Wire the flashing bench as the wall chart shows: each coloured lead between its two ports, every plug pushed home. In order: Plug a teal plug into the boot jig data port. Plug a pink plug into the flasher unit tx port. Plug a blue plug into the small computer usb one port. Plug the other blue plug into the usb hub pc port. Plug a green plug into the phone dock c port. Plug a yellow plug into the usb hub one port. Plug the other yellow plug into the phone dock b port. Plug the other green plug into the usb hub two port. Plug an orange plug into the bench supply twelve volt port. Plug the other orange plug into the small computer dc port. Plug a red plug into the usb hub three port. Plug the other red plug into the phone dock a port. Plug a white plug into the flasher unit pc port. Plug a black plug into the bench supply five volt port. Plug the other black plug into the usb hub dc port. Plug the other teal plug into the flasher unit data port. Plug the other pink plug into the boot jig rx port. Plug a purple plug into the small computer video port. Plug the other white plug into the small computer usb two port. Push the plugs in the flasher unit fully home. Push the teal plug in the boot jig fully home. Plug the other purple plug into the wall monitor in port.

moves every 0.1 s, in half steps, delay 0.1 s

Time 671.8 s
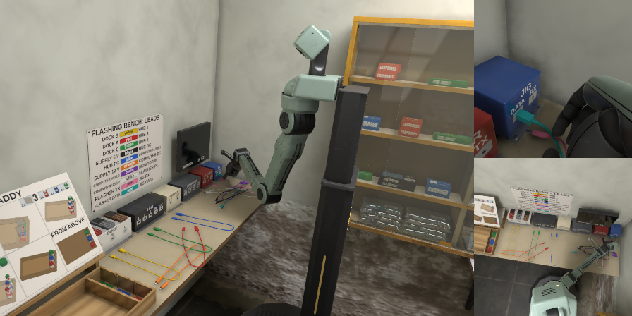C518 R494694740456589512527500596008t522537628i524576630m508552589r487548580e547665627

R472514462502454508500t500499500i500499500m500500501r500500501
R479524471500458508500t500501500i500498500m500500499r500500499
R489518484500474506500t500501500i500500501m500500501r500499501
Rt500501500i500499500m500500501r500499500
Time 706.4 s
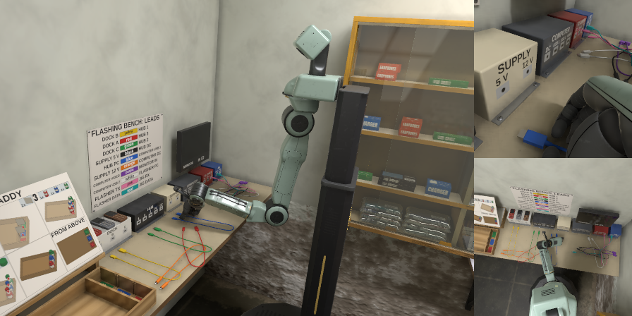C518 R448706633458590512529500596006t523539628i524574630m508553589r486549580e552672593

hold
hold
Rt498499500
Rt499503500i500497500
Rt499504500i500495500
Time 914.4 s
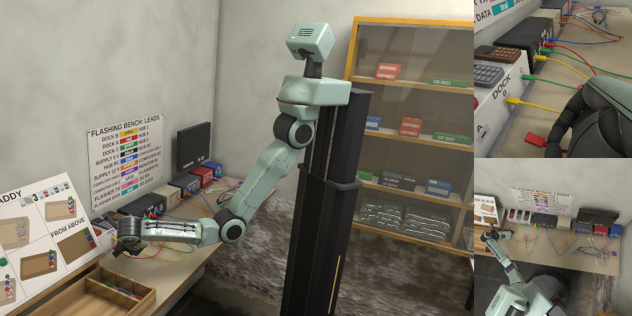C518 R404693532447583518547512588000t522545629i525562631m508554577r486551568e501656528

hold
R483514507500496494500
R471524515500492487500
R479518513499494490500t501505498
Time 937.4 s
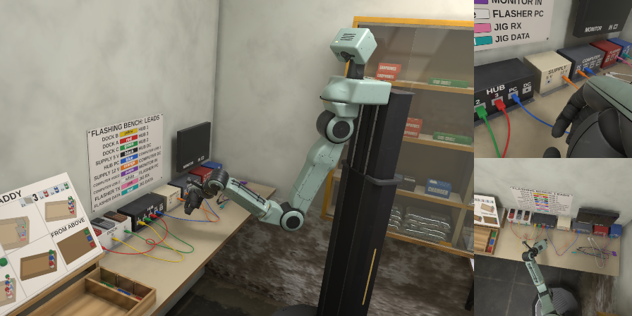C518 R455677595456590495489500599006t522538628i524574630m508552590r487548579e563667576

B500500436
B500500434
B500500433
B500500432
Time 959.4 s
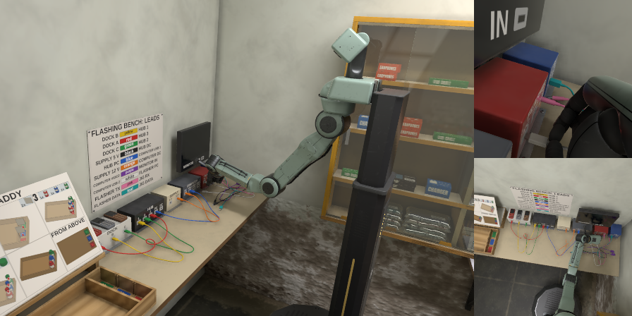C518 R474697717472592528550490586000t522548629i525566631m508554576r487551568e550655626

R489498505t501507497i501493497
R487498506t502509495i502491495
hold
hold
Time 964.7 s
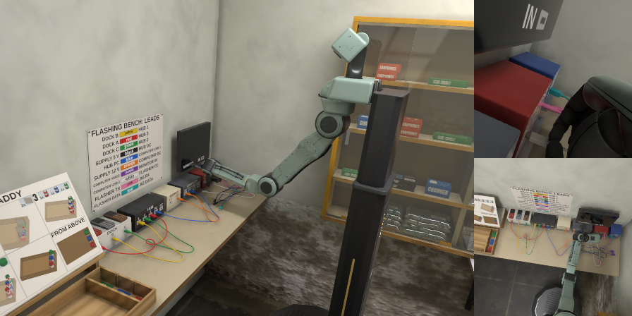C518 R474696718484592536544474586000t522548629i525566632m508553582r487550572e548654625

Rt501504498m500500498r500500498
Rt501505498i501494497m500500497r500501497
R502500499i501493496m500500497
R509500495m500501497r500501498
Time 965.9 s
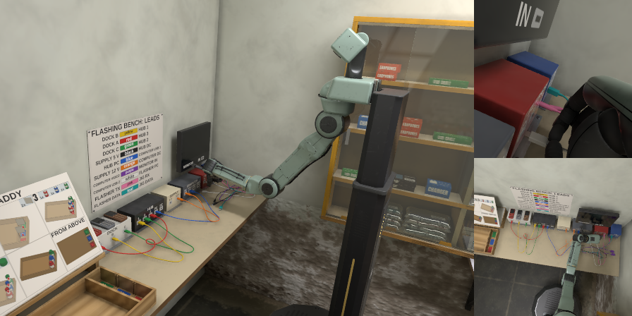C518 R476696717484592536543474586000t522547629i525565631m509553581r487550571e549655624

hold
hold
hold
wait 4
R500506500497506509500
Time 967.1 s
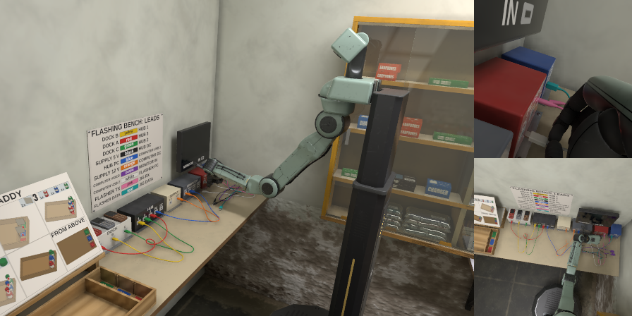C518 R475698717479592534550480584000t522547629i525565631m508553581r487550572e549655625

R489500505
hold
R492496502t501503498
Rt501504498i500496498r500500499
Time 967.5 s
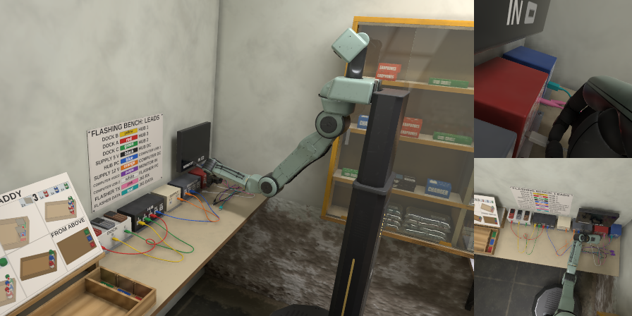C518 R475698718479592534550480584000t522547629i525565631m509553581r487550572e548654626

Rm500500498r500501498
Rt501505497i501495497m500501497r500501497
R500500500t501506497i501494497
R507500496m500501497r500501498
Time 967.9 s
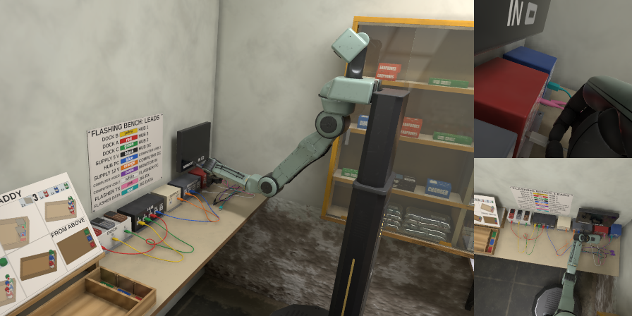C518 R474698718479592534550480584000t521548629i525566631m509553579r487551570e548654626

R511502495t501505497r500501498
Rt501504498i501496498
Rt501503498i501497498m500499502r500499501
Rm500499503r500499503
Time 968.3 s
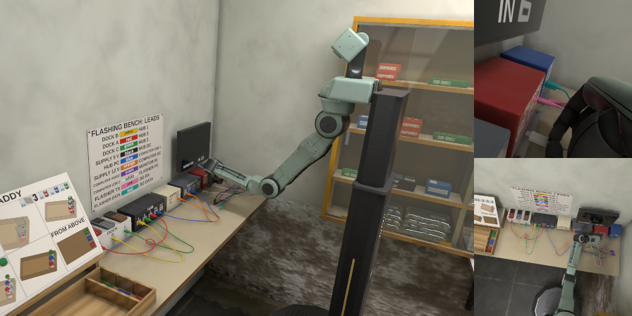C518 R476698717479592534550480584000t522547629i525565632m509554576r487552568e550655625

Rm500499504r500499504
hold
hold
hold
hold
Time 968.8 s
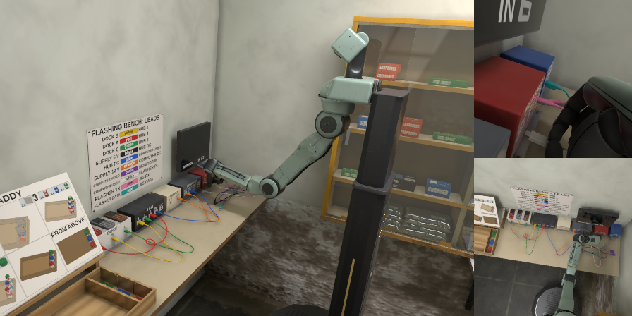C518 R476698717479592534550480584000t522547629i525565631m509553581r487550572e550655625

hold
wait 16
R498492499508490485500
R496486499515484473500
R496490499511490480500m500500501r500499501
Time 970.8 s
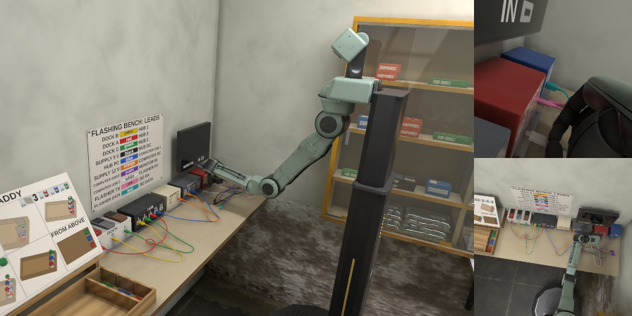C518 R476697717482592536546476585000t522547629i525565631m509553581r487550572e550655624

R498496501505496494500t501504498i500496498
Rt501503499i500497499
hold
hold
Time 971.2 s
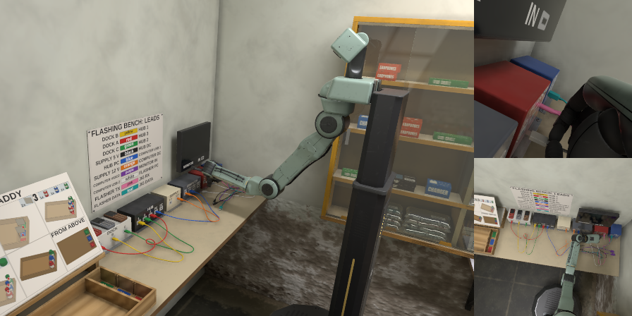C518 R476696717487591540539468586000t522547629i525565631m509553581r487549573e549655623

R500500500494498500500
R499500504489496499500
R494498508492496500500
R490500507
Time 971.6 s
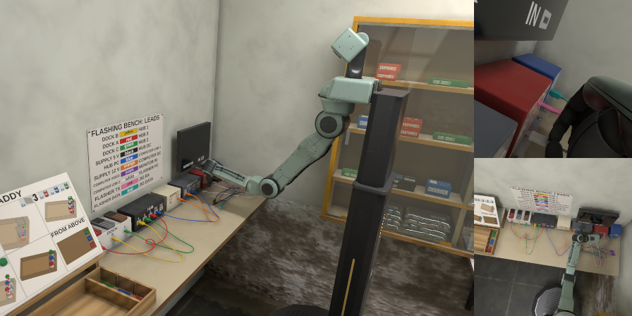C518 R475696717487592536538471588000t522547629i525565632m509553581r487549573e549655624

hold
R494498502t501504498i501497498
Ri501496498m500500499r500501499
Ri501495497m500500498r500501498
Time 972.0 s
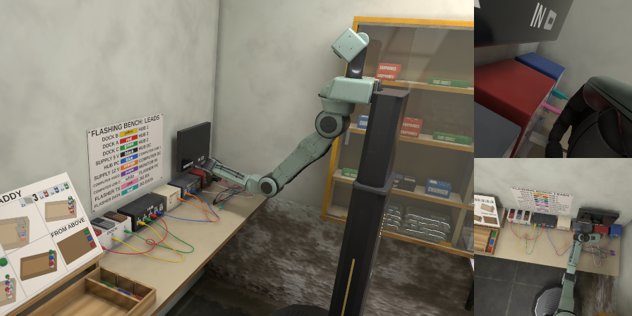C518 R475696718487593534537473589000t522547629i525566632m509553581r487549573e548654625

Rt501505498m500501497r500501497
R499500498t501505497i501494496m500501497r500501497
R507500496t501506497m500501497r500501497
R509500495t501505497i501495497
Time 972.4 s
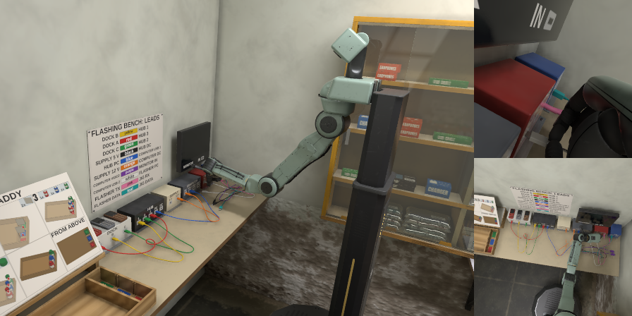C518 R475696718487593534537473589000t522548629i525566632m509554579r487551570e548654625

R508500498t501503498i501496498
Ri501497498m500499502r500499502
Rm499499503r500499503
Rm499499504r500499503
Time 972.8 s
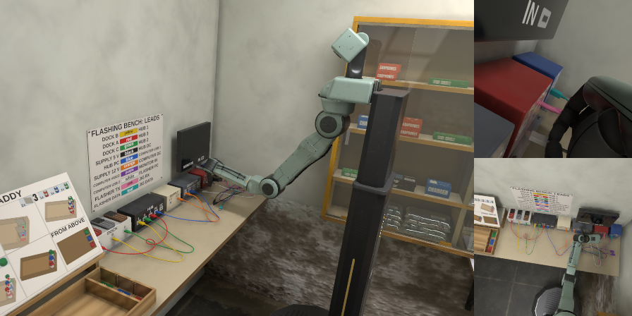C518 R476696718486593534537473589000t522547629i525565632m509554577r487551568e550655625

Rr500499502
hold
hold
hold
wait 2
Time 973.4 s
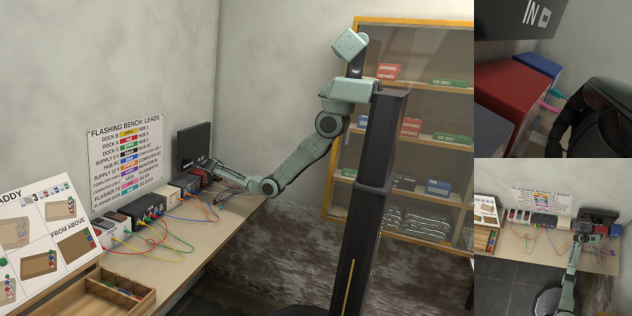C518 R476696718487593534537473589000t523547629i525566631m508553581r487549572e550655625

hold
hold
hold
hold
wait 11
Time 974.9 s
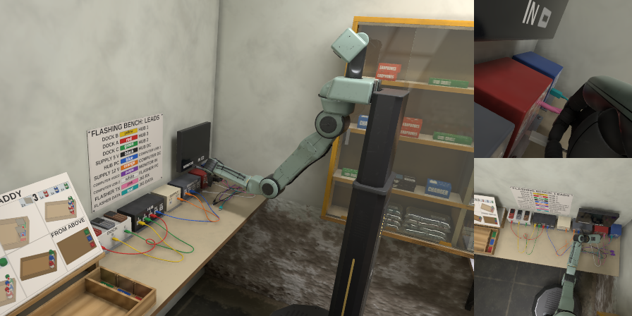C518 R476696718487593534537473589000t523547629i525566631m508553581r487549572e550655625

hold
hold
hold
hold
Rt499503499m500500501r500500501
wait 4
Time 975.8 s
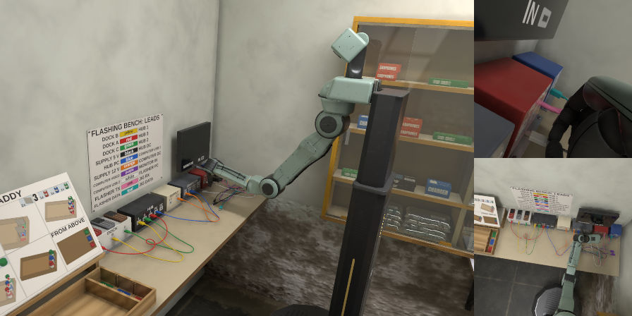C518 R476696718487593534537473589000t522548629i525566631m508553582r487549572e550655625

hold
hold
hold
hold
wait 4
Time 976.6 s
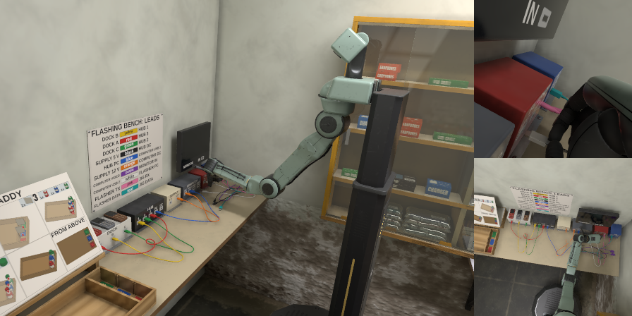C518 R476696718487593534537473589000t521548629i525565631m508553582r487549573e550655625

hold
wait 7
Rt501503498
hold
hold
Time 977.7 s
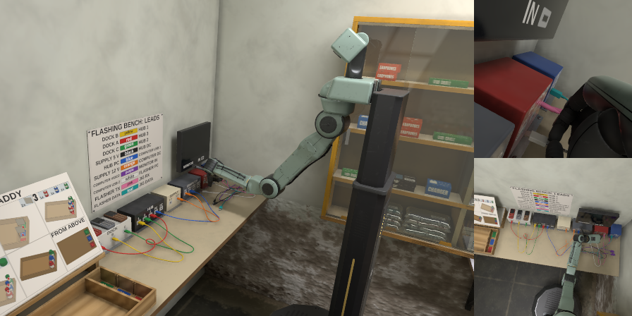C518 R476696718487593534537473589000t521548629i525565631m508553582r487549573e550655625

hold
hold
hold
hold
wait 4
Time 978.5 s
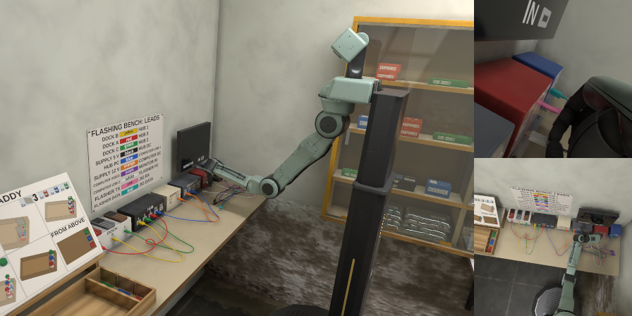C518 R476696718487593534537473589000t521548629i525565631m508553582r487549573e550655625

hold
hold
hold
hold
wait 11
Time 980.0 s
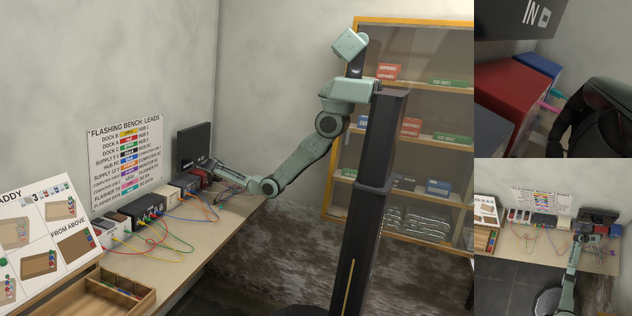C518 R476696718487593534537473589000t521548629i525565631m508553582r487549573e550655625

hold
hold
hold
hold
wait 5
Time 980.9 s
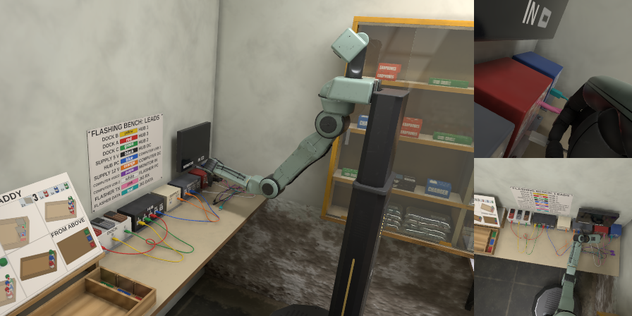C518 R476696718487593534537473589000t521548629i525565631m508553582r487549573e550655625

hold
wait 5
Rt502503499
hold
hold
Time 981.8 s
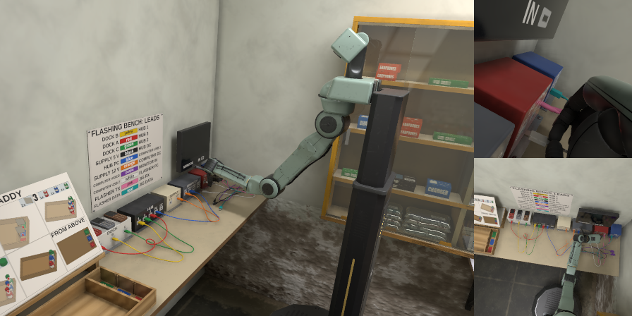C518 R476696718487593534537473589000t522547629i525565631m508553582r487549573e550655625

hold
hold
hold
hold
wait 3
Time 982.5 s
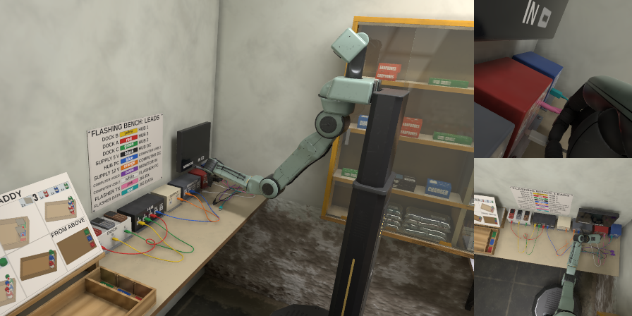C518 R476696718487593534537473589000t522548629i525565631m508553582r487549573e550655625

hold
hold
hold
hold
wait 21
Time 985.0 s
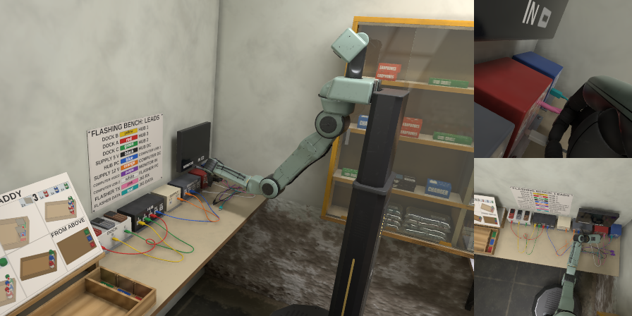C518 R476696718487593534537473589000t522548629i525565631m508553582r487549573e550655625

hold
hold
hold
hold
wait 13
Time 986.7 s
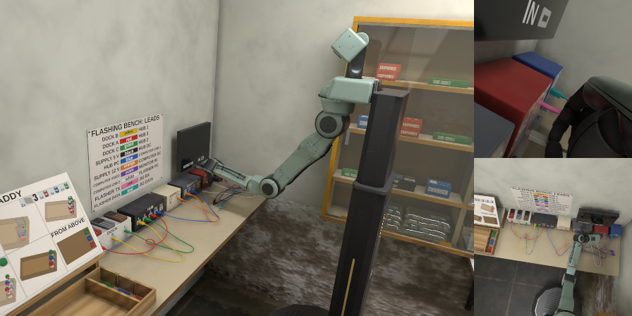C518 R476696718487593534537473589000t522548629i525565631m508553582r487549573e550655625

hold
hold
hold
hold
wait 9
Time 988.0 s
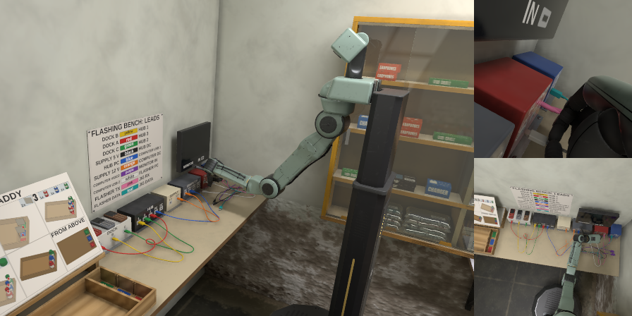C518 R476696718487593534537473589000t522548629i525565631m508553582r487549573e550655625

hold
hold
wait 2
R499504496497512511500
R496508493498522521500
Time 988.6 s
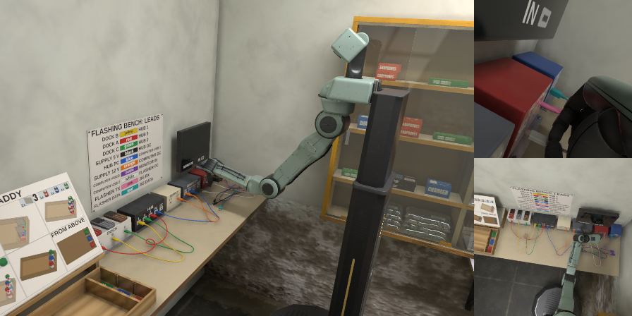C518 R476696718486593534539473588000t522548629i525565631m508553582r487549573e550655625

R496508495498516515500
Rt501504498
Rt501503498m500500499
R502498499
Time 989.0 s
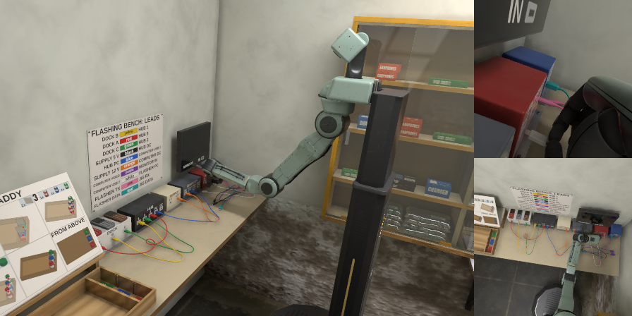C518 R475698717481592534549479584000t522548629i525565631m508553582r487549573e549655625

hold
Rm500500501
hold
hold
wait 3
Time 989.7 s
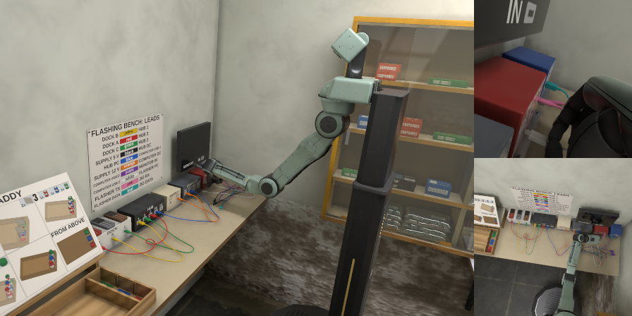C518 R475697717481592534549479585000t522547629i525565631m508553582r487549573e549655625

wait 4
R500494506498484486500
R502490512494470475500
R501492510496478480500
Rt501504498i500497499
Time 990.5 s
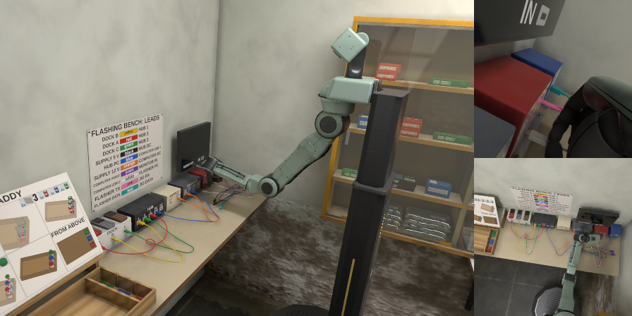C518 R476696718486594531537476590000t522547629i525565631m508553582r487549573e549655626

R495500504t501503498m500500499
R489500505
hold
R494498502t501504498
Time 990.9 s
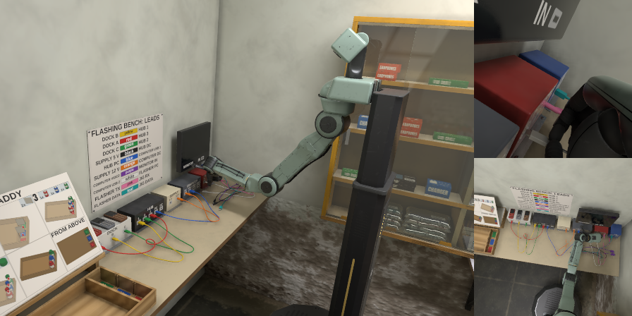C518 R475696719489595530533475591000t522548628i525566632m508553581r487549573e548654627

Rr500501499
Ri501495497m500501498r500501498
Rt501505498m500501497r500501497
Rm500500497r500501497
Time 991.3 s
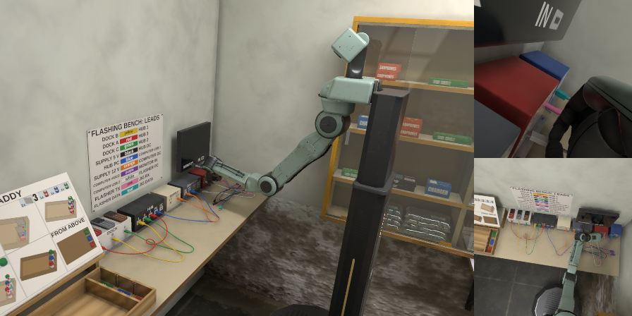C518 R475696719489595530533475591000t522548628i525566632m508553581r487550572e548653627

Ri501494496m500500497
Rr500501498
hold
R493500498509500495500
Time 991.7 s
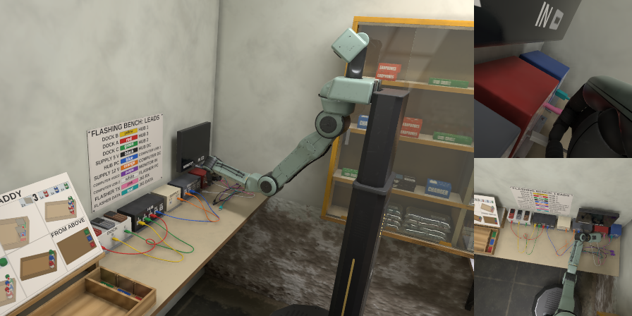C518 R475696719489595530533475591000t522548628i524566632m508553577r487551568e548653627

R489500493526500488500
R486500489528500490500
R488498493515500495500
hold
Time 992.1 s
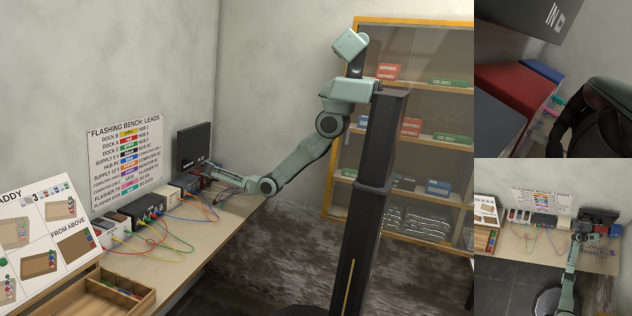C518 R474696718494590543532461586000t522548628i524566632m508554576r487552568e547654624

hold
hold
hold
R487498500t501507497i502491495
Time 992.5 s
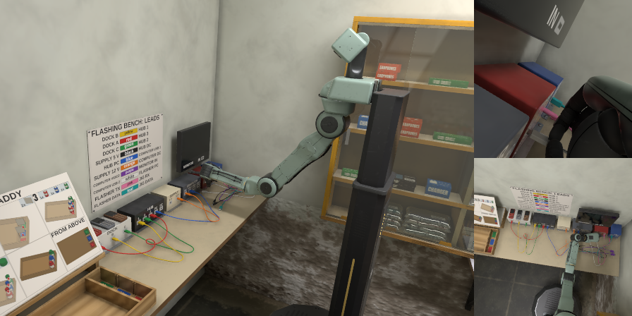C518 R474696718495590544532459586000t522549628i524566632m508554576r487552568e547654624

R482498501t501508496i502489494
R478496502
R475496501
R477498501
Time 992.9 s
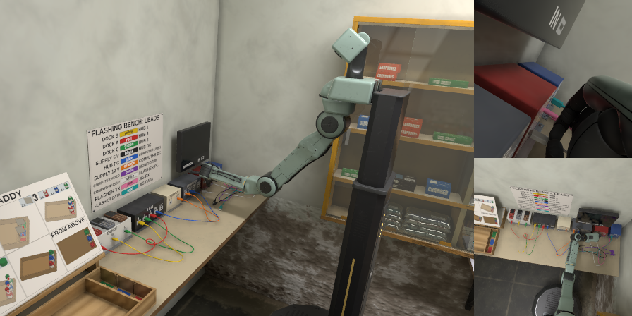C518 R474696718495589544532459586000t522549628i524567632m508554576r487552568e546653624

Rm500501499
hold
hold
hold
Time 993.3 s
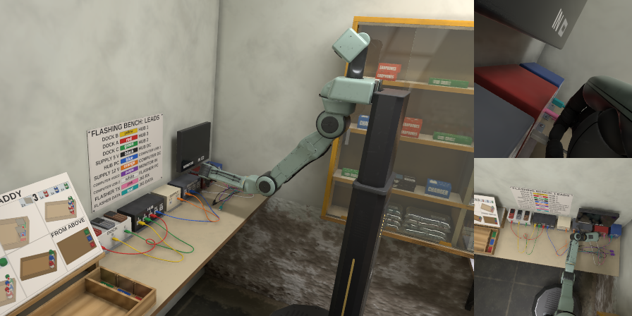C518 R473696718495590544532459585000t522549628i524567633m508554576r487552568e545653624

R490498501t501504498i501495497
R498500501t500499500i500499500
R498500501i500501500
R498500501t500499500
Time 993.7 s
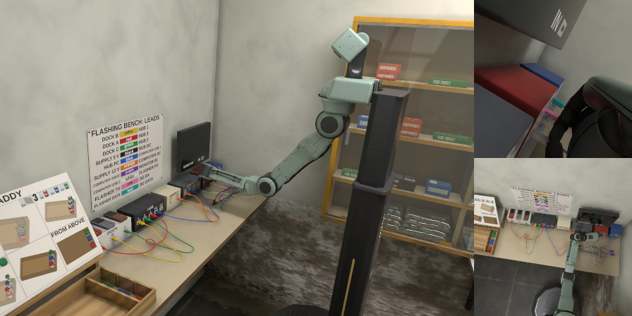C518 R473696718494589544532459586000t522549628i524567633m508554575r487552568e546653624

Rt500498500i500502500
Rt500498500i500503500
R499498502t500495500i499507499m500499502r500499501
Rt500492500i499509499m500499506r500498506
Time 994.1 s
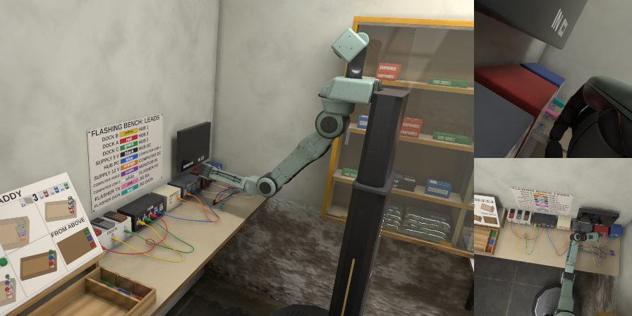C518 R473696718494589544531459586000t522547628i524569632m508554575r487552568e546653624

R498500501i499508498m500500507
Ri500502499m500500507r500499507
Ri500498500m500500507r500499506
Rm500499506r500499505
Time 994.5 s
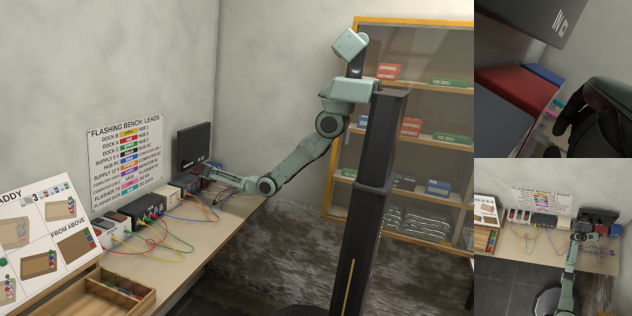C518 R473696718494589544532459586007t522539628i523577630m508554584r487550575e546653624

Rm500499504r500499503
hold
Rm500500501r500500501
Rm500500501
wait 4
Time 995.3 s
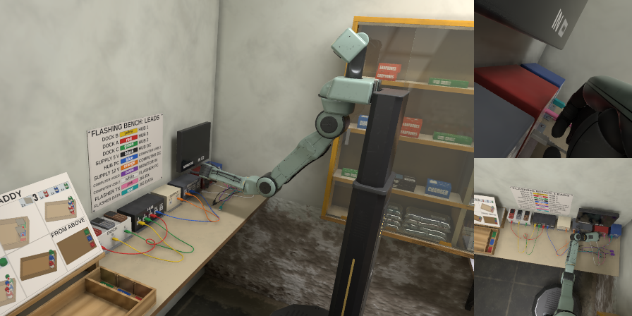C518 R473696718494589544532459586006t522539628i524575631m508552589r487549580e546653624

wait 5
Rt500499500
Rt500498500i500501499
hold
Ri500501500
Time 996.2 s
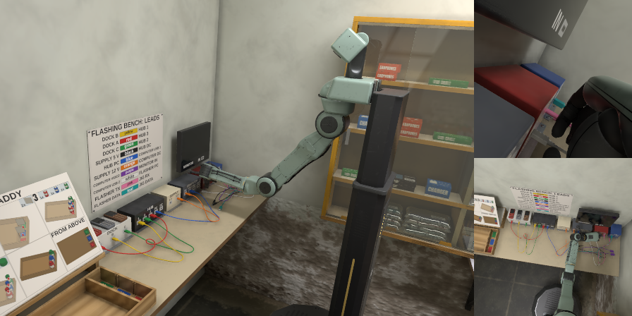C518 R473696718494589544532459586007t522537628i524575630m508552589r487549580e546653624

hold
R502490499
R504476499
R513462494
R525450486
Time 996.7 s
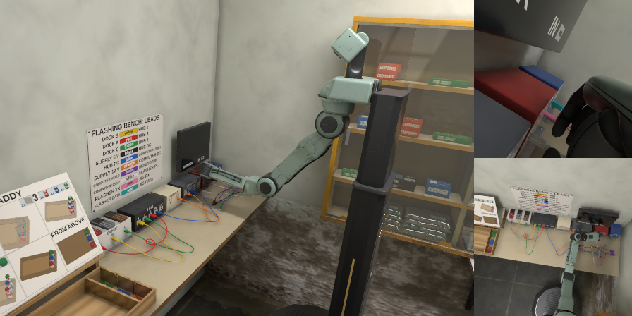C518 R473694718494589544532459586008t522537628i524576631m508552589r487549580e546654623

R527460479499490502500
R518486476493472506500
R513502473490462507500
R510504472488458508500
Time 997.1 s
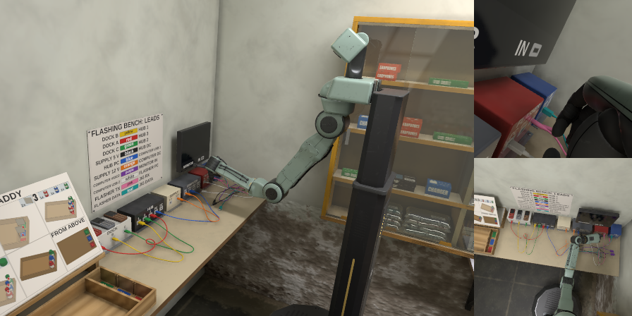C518 R478686714488590541524462590008t522537628i524576631m508552589r487549580e555660620

R508504471488458508500
R508504471488458508500
R508504472486458508500
R508504472485458506500
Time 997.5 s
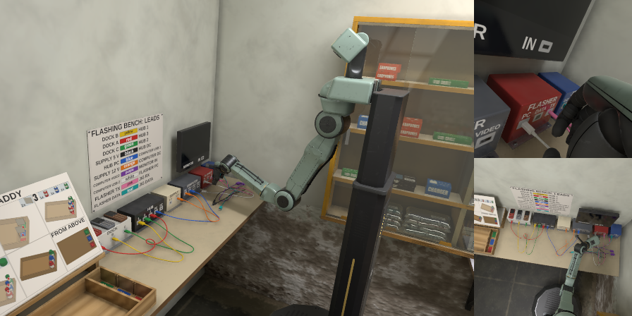C518 R479687707473593526496471596008t522537628i524576631m508552589r487549580e569666615

R508504472485458505500
R508504472485460505500
R506506471484460503500
R506506471484458501500
